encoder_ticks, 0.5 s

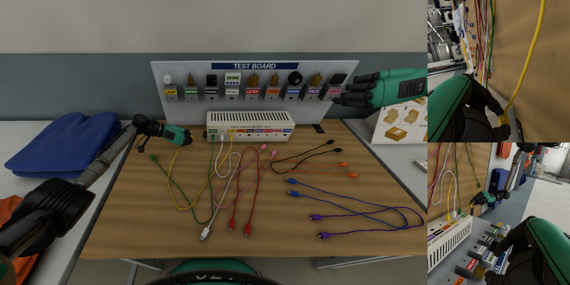R joints 91 93 -83 100 147 -60 -140, 486 -354 346, 82 27 -50, -35 93 -7, 12, tips 15 28 124, 16 66 126, 6 44 74, -10 40 66, -22 39 60. L joints 46 23 -34 54 96 -68 -151, 616 118 58, 67 -43 -60, 59 81 7, 3, tips 15 -34 124, 16 -60 125, 6 -44 64, -10 -41 57, -21 -41 52. Torso joints 310. Base. Head 0 43. Camera 109 0 566, 69 0 -73, 0 -100 0
3088,3107,1107,3191,3718,1364,450,12,15,28,124,16,66,126,6,44,74,-10,40,66,-22,39,60,2569,2313,1664,2661,3142,1270,335,3,15,-34,124,16,-60,125,6,-44,64,-10,-41,57,-21,-41,52,310,0,0,2048,2048,2538

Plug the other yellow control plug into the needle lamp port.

3088,3108,1108,3192,3718,1364,451,11,16,28,125,15,66,126,6,44,74,-10,40,66,-22,40,59,2551,2337,1672,2720,3135,1289,378,0,18,-56,115,20,-38,116,7,-45,65,-10,-42,56,-21,-42,51,310,0,0,2048,2048,2538
